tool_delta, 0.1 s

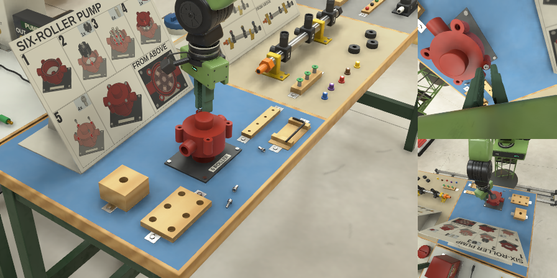R -4 709 1079, 0 100 0, -59 0 81, 15. Camera 795, 1 59 81, 100 -1 0

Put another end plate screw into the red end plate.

R501498494500500499500
